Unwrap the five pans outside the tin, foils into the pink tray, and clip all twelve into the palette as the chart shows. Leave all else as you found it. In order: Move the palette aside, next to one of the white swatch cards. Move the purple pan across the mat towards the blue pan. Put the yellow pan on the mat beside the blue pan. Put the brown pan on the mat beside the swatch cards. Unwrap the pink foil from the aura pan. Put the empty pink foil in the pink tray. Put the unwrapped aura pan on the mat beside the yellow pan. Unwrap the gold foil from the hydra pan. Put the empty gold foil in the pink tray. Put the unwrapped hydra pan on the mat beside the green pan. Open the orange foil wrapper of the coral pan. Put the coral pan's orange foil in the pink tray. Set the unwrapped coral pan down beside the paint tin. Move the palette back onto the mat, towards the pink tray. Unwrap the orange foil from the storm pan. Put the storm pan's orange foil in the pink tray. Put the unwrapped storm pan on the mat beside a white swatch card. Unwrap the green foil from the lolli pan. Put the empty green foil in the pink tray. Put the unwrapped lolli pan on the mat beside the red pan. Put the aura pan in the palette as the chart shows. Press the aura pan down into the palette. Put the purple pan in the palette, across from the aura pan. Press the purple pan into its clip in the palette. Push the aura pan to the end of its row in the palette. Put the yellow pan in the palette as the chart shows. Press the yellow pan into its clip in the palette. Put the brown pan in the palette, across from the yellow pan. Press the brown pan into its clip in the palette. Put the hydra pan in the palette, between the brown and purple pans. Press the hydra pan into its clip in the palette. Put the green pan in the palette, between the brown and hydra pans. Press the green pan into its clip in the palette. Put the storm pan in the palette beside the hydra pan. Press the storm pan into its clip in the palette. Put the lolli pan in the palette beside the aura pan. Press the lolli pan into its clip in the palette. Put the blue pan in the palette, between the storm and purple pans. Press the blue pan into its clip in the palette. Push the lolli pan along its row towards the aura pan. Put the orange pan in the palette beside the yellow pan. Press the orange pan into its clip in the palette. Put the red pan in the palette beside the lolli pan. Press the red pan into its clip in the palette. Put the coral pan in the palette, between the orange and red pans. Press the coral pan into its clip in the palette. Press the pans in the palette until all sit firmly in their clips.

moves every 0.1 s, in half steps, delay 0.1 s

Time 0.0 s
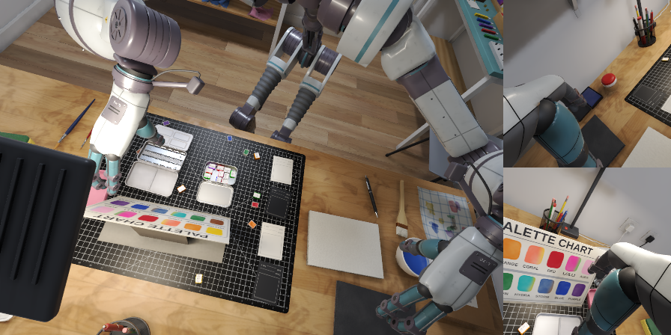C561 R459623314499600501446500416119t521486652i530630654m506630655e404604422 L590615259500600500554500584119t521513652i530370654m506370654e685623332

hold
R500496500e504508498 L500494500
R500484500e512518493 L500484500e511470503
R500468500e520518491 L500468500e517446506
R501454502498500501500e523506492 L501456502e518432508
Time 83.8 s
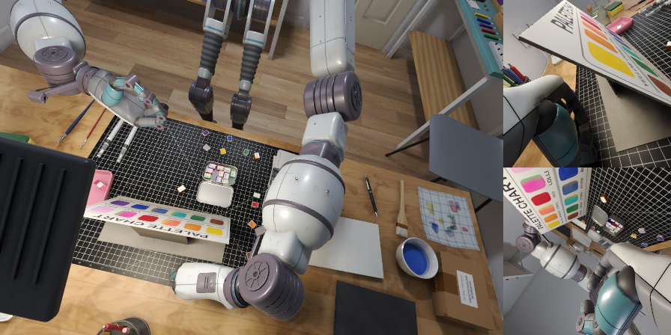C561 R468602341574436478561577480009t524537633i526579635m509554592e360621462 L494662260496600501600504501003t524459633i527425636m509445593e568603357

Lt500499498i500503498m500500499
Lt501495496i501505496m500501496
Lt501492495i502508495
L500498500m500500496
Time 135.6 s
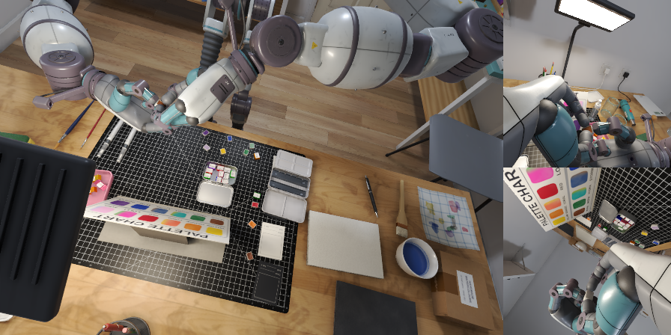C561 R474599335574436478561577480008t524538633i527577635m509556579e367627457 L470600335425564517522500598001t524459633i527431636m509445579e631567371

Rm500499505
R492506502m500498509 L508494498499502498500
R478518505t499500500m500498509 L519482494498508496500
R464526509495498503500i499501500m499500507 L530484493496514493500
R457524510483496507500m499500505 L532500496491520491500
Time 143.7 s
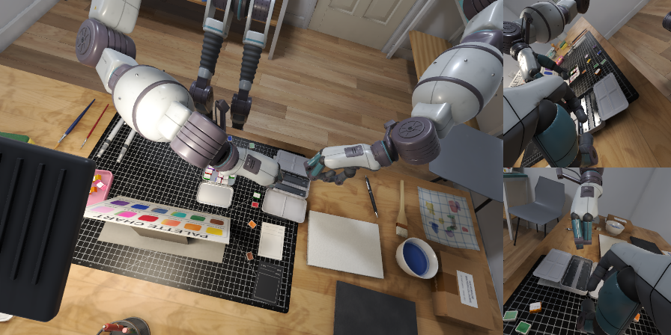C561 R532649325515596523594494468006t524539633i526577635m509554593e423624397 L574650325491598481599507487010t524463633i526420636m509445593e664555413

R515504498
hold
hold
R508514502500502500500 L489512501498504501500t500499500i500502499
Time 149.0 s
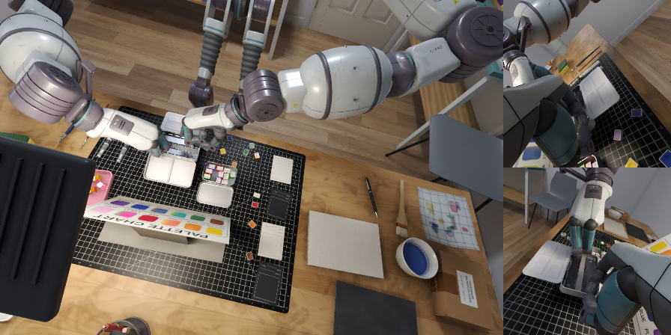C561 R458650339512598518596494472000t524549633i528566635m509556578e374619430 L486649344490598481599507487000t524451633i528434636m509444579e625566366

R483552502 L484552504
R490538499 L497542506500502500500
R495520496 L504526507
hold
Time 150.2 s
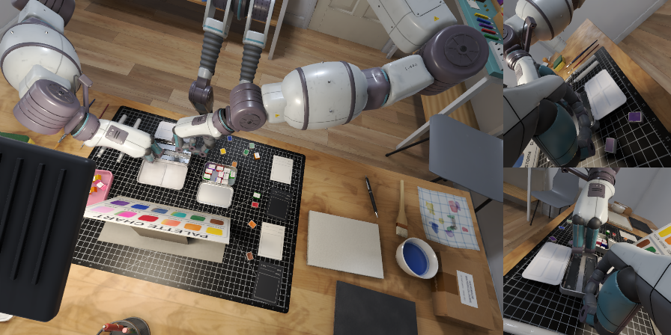C561 R453661340512598518596493473000t524549632i528566636m509556578e372621435 L481659345490598481599508489000t524452634i529436635m509444579e620574365

Rt500501500i500499500 Lt500499499i501502499
Rt500499500i500501500 Lt500501500i502500500
hold
Rt500499499i500501499 Lt500502500i501499500
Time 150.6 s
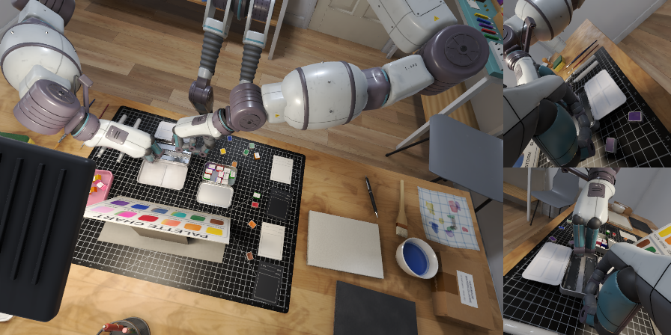C561 R453661340512598518596493473000t524549633i528567636m509556578e372621434 L481659345490598481599508488000t524453633i529436635m509444579e620573365

Rt501499500i500501500 Li500498500
Rt501496500i500504500 Lt500505500i500495500
Rt500491500i499509499m500499506 Lt500507500i499490501m500501506
Rt500490500i499510499m500498509 Lt500509500i498488500m500502509
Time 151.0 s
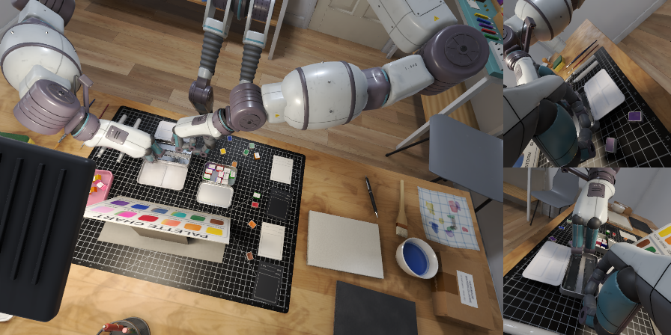C561 R453661340512598518596493473000t525547633i528569636m509556578e372621434 L481659345490598481599508488000t524455634i530433635m509444579e620573365

Rt500493501i499507500m500499510 Lt500506500m500502509
Rt500498501m500500507 Lt500502500i498495500m500500507
Rm500500505 Lm500499505
R499494498 L502496499500502500500i499500501
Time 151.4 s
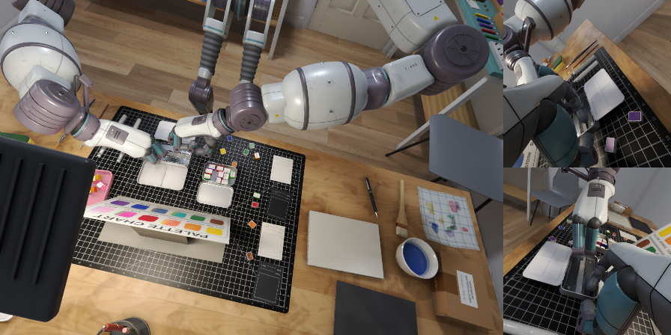C561 R453661340512598518596493473008t524537633i527578635m509554589e372621434 L481659345490598481599508488008t524463634i528422635m509447589e620573365

R496476497m500500502 L505484502499504498500i499500500m500500502
R490460499503502501500 L518472504501500497500
R481454503511506499500 L539468504504492498500
R473456508519508497500 L563472502507484501500
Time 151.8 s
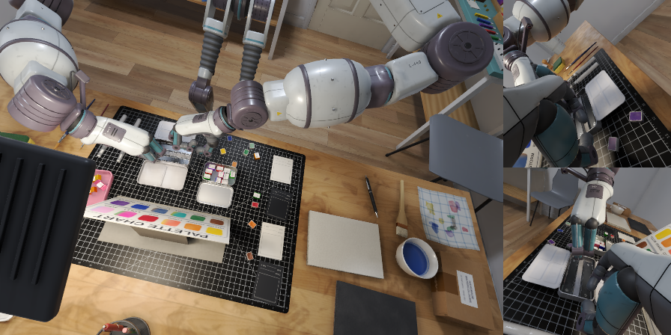C561 R452657340512598519596494472008t524538633i527578635m509554592e372620434 L482656345490598481599507487008t524463633i526421635m509446592e621571365

R463462511526512493500 L587480500512478500500e572474552
R457466513530514493500 L601488501513474499500e578474562
R453470514535514492500 L606492501513472499500e580474570
R455470513535514492500 L603492500513472499500e574476571
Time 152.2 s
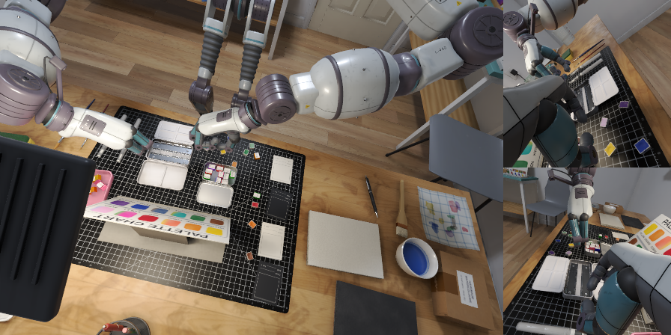C561 R445648343518593533593495463008t524538633i527578635m509554592e368616434 L499652346493599486600508502008t524463633i526421635m509446592e635566375

R455472513532514492500 L601492501514472497500e565474569
R458474514530514493500 L594494501512474498500e557476567
R464476513527510494500 L582494500511478499500
R471482509522508495500 L566496500509482500500
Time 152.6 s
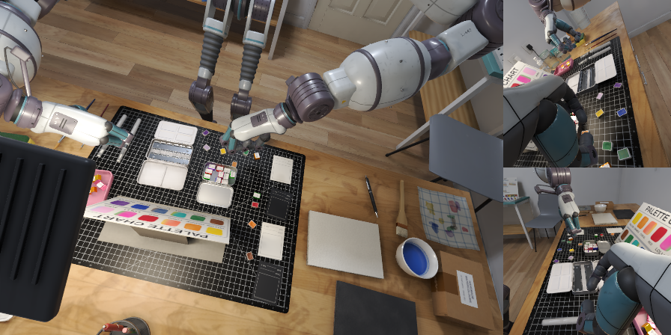C561 R437642347527582551589500454008t524538633i527578635m509554592e365613435 L520650346495600494597506522008t524463633i526421635m509446592e650561390

R479488507516506496500 L547496499508488498500
R484494504511504499500 L531498499506492499500
hold
R500498500 L504500500
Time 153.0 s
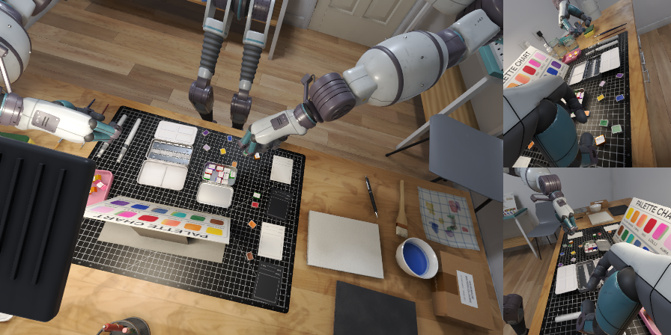C561 R432638349532575559586503449008t524538633i527578635m509554592e364612435 L530649346496600499595504532008t524463633i526421635m509446592e656559398

hold
hold
L499518503499502498500
L497536506499504498500
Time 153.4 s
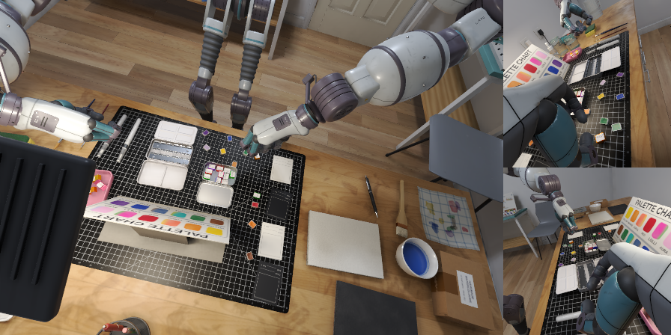C561 R432638349531574559586504450008t524538633i527578635m509554592e364612435 L531649346496600500595504532008t524463633i526421635m509446592e656559399

L497552506499504498500
L497554504500504500500
L499548503
L500534500
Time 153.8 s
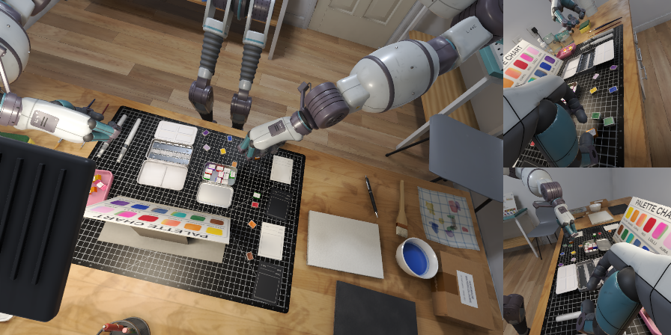C561 R432638349531574559586504450008t524538633i527578635m509554592e364612435 L530658347497600500595503530008t524463633i526421635m509446592e654562397

L500516500
hold
hold
hold
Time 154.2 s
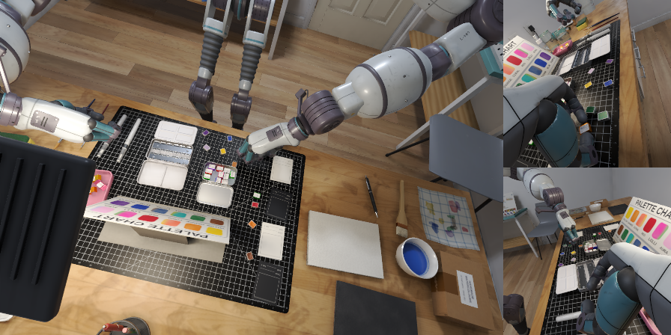C561 R432638349531574559586504450008t524538633i527578635m509554592e364611435 L530663347497600500596503529008t524462633i526421635m509446592e653564396

hold
Lt500498500i500502500
Lt500495500i500505500
hold
Li501505500
Lt500502500i500501500
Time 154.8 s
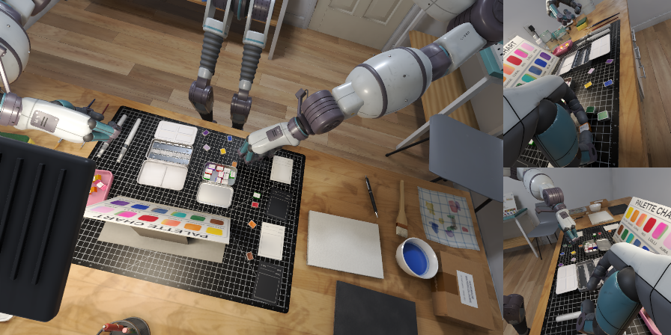C561 R432638349531574559586504450008t524538633i527578635m509554592e364612435 L530663347497600500596503529002t524459633i527425635m509446592e653564396

Lt501498498i501503498m500500499
Lt501494496i501506496m500501496
Lt501491496i501508496
R500500500504502498500 L500494500i501507497m500500496
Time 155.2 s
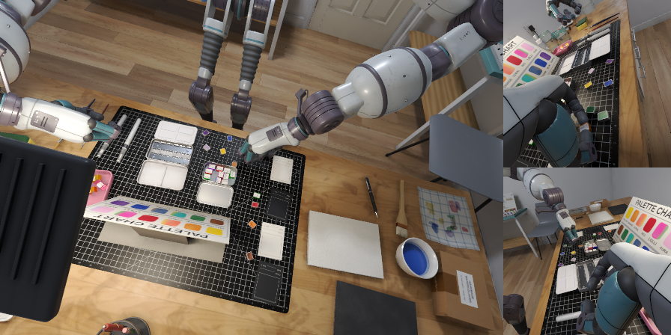C561 R432638349531574559586504450008t524538633i527578635m509554592e364612435 L530663347497600500596503529001t525458632i527427634m509447590e653564396

R504496498510504497500 L500476500503496501500t501492497i502508497m500500496e506484503
R507494496515506494500 L496454497506490503500m500500496
R511490494519508494500 L488438495510486506500t501491497m500500496
R513488495525510491500 L476434493515482510500i501509496m500500496
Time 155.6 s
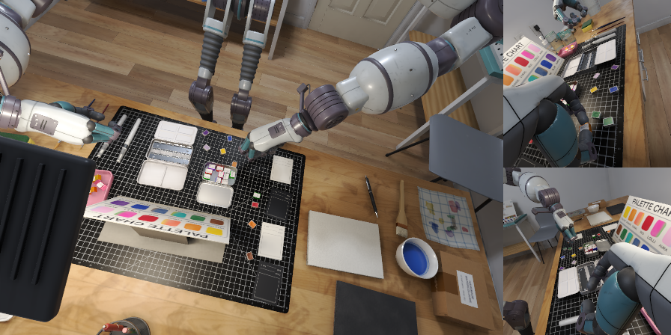C561 R433637348535569563585505447008t524538633i527578635m509554592e365612434 L530656347495600502594504534000t524458632i528427635m509447585e654562396

R514486492531512490500 L459436488517476514500
R516486491534514488500 L447440483517472518500m500499497
R518486492534514488500 L440442483518472520500
R518486495534514491500 L441442484519472522500e487498480
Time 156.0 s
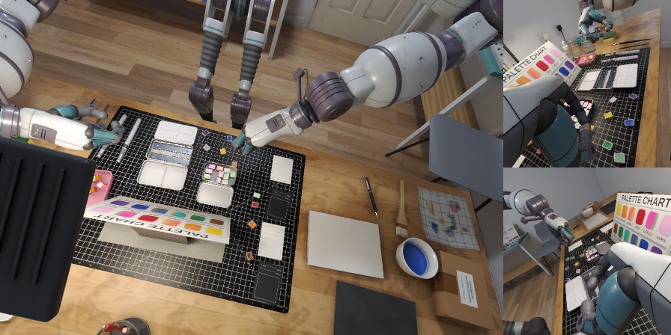C561 R437633347546551573580511442008t524538633i527578635m509554592e368614432 L521643345484598512586508550001t524457633i527427635m509446581e654560395

R518484495534514491500 L442442486518472520500m500499498e486496478
R518484495534514491500 L442442486516472521500
R518486495535514490500e504506503 L440444487516472521500
R518486495536516491500 L442444486516472521500
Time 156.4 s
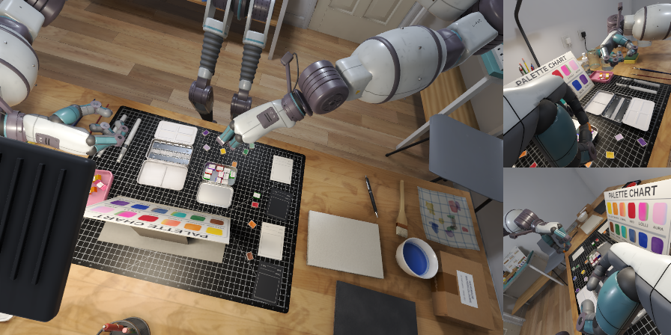C561 R441629346556529578575521438008t524538633i527578635m509554592e370616431 L508631342467592520573511568001t524457633i527427635m509445579e650560391

R518486495536516491500 L442444486518472520500
R519484497534514491500 L442446486518472520500
R519484497534514491500 L440444487516472521500
R519484497534516491500 L440444487516472521500
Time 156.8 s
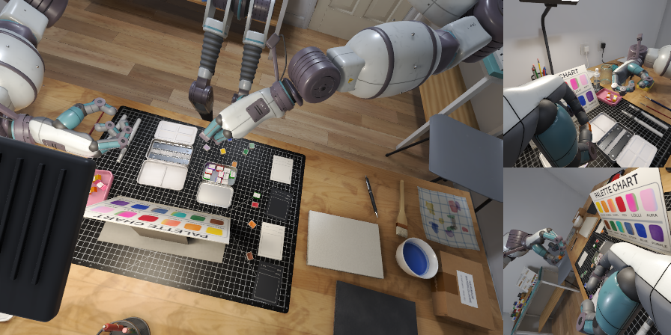C561 R445625345565506576571533437008t524538633i527578635m509554592e370617432 L495619340451584523556510582001t524457633i527427635m509445579e647563386

R517486498535516490500 L443446488518470520500
R517486498535516490500 L441446489518470520500e468524472
R518484499535514492500 L441446489517472518500
R520484498535514492500 L444448490515474519500
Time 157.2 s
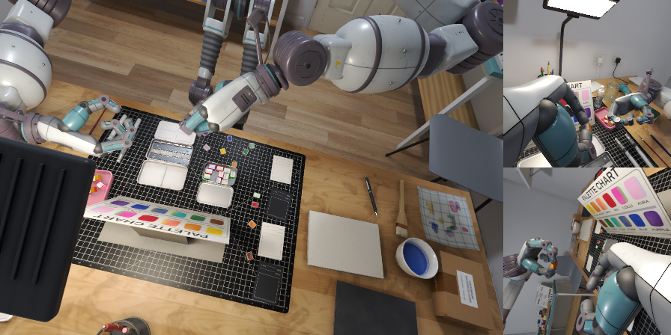C561 R449621344572484567566544439008t524538633i527578635m509554592e370620436 L482607337435573521537506593001t524458633i527427635m509445579e641568381

R520486498535514490500 L452458492514476517500
R520486498535516490500e490506531 L459474495509482513500
R519484501535516492500 L465494499504490507500
R519482501535516492500 L474508503
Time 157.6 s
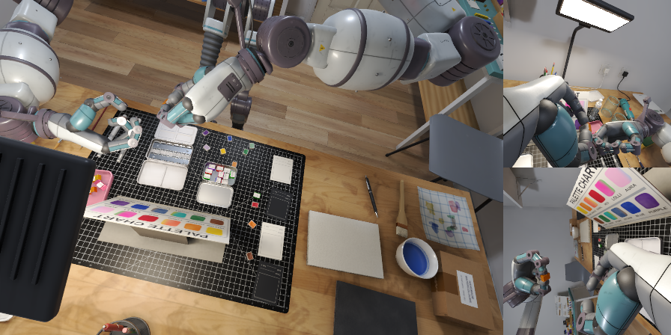C561 R454617343577464553563555445008t524538633i527579635m509554592e369622441 L472599335425564517523500597001t524458633i527427635m509445579e634573375

R519484501535516490500 L488510502
R519484501535516490500
R521482500535514492500
R522482502535514492500
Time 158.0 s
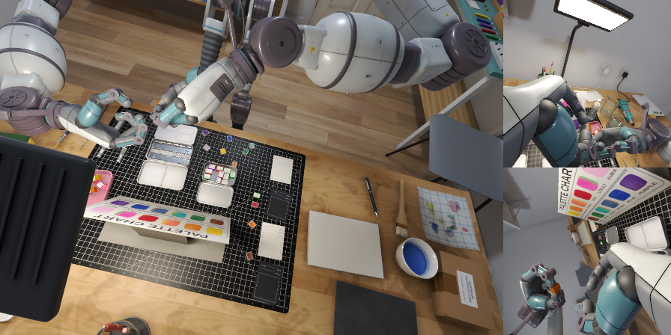C561 R458612343579449534561564454008t524538633i527578635m509554592e367623448 L470600336425564517522500598001t524457633i527427635m509445579e631576374

R520482503534514491500
R520484503535516490500
R522482502536516491500
R522482502536514494500e475480525
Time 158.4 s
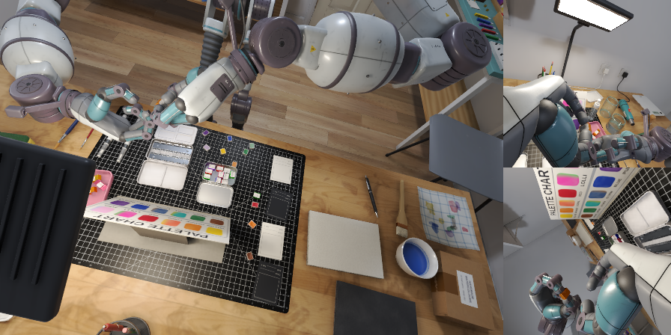C561 R462608342578438512561570464008t524538633i527578635m509554592e364622454 L470600336425564517522500598001t524458633i527427635m509445579e631576374

R519480501534514495500e472474520
R519480501534514495500
R517484502529512495500
R514486501523508496500
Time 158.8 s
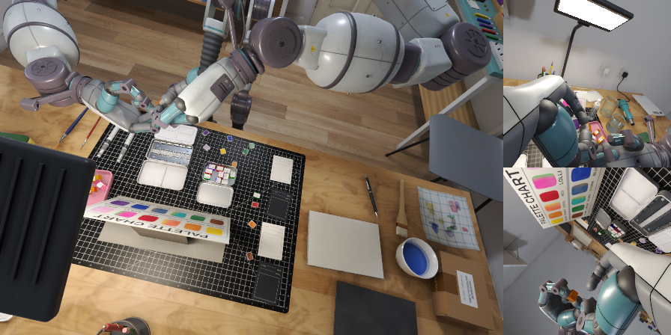C561 R466604341575435489561575476008t524538633i527578635m509554592e359618459 L470600336425564517522500598001t524457633i527427635m509445579e631576374

R510490501517506498500
R504494500511504499500
R503498501
R500500500503500501500 L498500501
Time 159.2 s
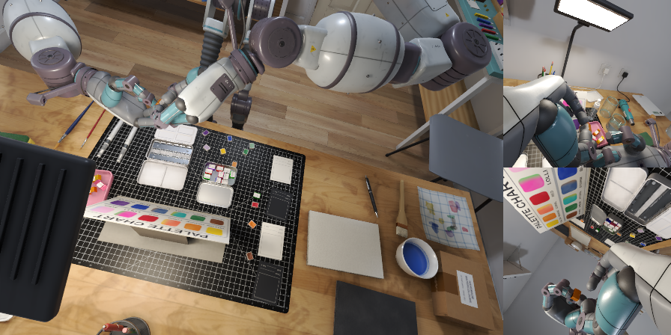C561 R468602341574436479562577482008t524538633i527578635m509554592e357615460 L470600336425564517522500598001t524458633i527427635m509445579e631576374

R500500500
hold
R503498496
R506492485498500501500
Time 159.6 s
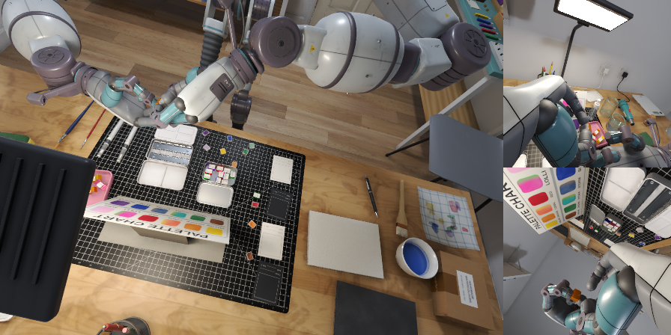C561 R468602341574436479561577483008t524538633i527578635m509554592e356615460 L470600336425564517522500598001t524457633i527427635m509445579e631576374

R509486479497500499500
R510484481
R509488488
R506492494 Lt502492497m500499500
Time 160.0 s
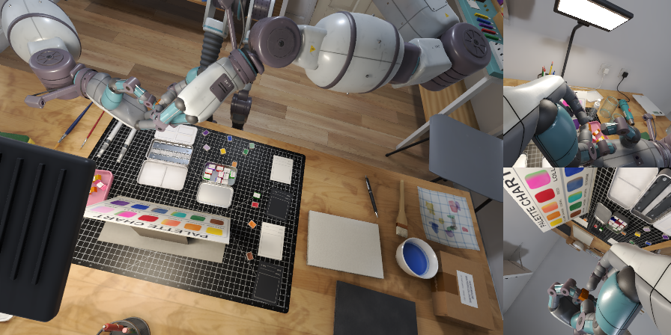C561 R470599337574436480562577482008t524538633i527578635m509554592e358615456 L470600336425564517522500598001t524458633i527427635m509445579e631576374

hold
hold
hold
hold
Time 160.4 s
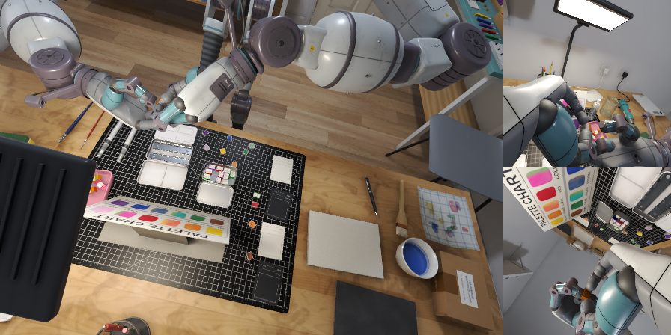C561 R470599337574436479562577482008t524538633i527578635m509554592e358615455 L470600336425564517522500598002t525458633i527427635m509444579e630576374

R502500499
R504498500
R504496500
R504496498
R504498498
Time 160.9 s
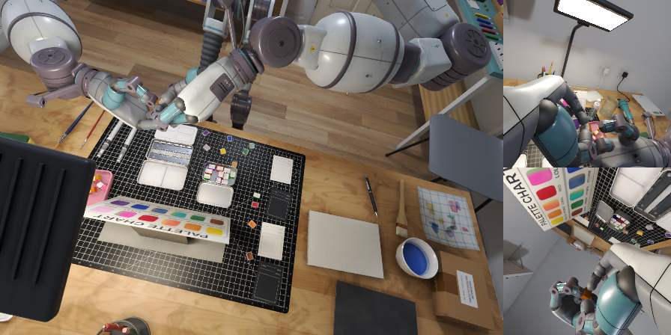C561 R471598337574436479562577482008t524538633i527578635m509554592e358615455 L470600336425564517522500598002t525458633i527427635m509444579e631576374

R500500500
Ri499501500
hold
hold
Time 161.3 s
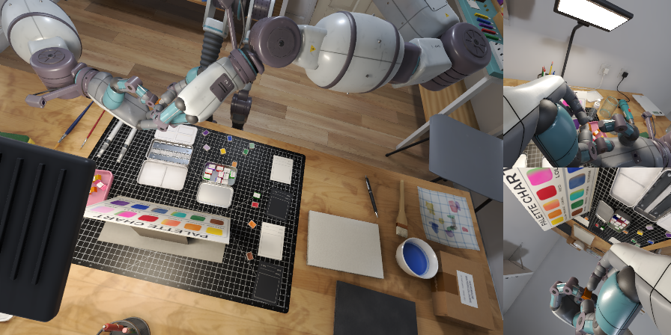C561 R471598337574436479561577482008t524538633i526579635m509554592e358615455 L470600336425564517522500598002t525458633i527427635m509444579e631576374

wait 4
R498496501
R494490501
R490486503
R489484504
R489484504i500499501
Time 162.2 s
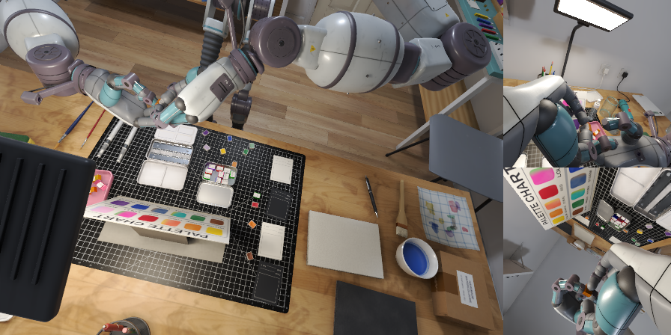C561 R470596337574436479561577482008t524538633i526579635m509554592e357614455 L470600336425564517522500598002t525458633i527427635m509444579e631576374

R489484504
R492486502i500499500
R494488501
R496500500
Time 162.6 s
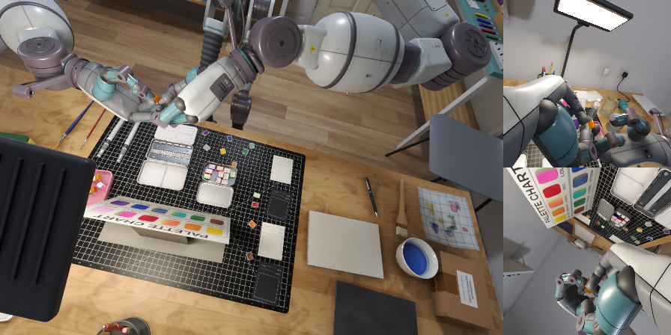C561 R468593338574436479561577482008t524538633i526578636m509554592e355612457 L470600336425564517522500598002t525458633i527427635m509444579e631576374

R500514500
R511526496
R523534492
R529540491
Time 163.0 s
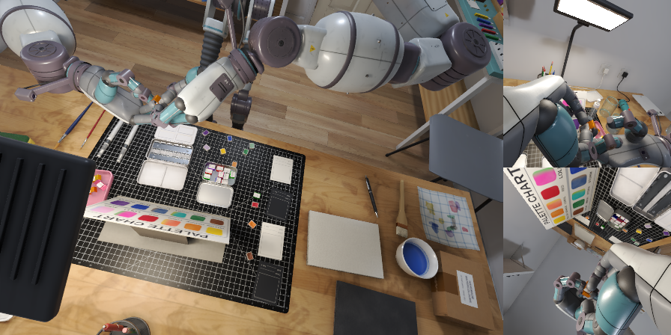C561 R469596338574436480562577482008t524538633i526578635m509554592e356613457 L470600336425564517522500598002t525458633i527427635m509444579e630576374

R529538491
R519524494
hold
hold
